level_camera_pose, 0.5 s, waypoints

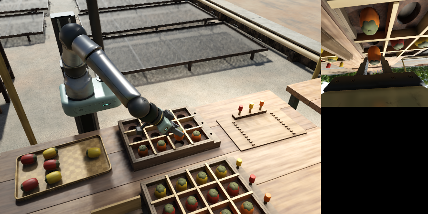R 65 697 789, 66 71 24, -34 0 94, 36. Base. Camera 802, -1 59 81, 100 1 0
R516674447566571524466500594036 B500500500

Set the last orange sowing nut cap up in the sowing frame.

R516685447565572524466500594030
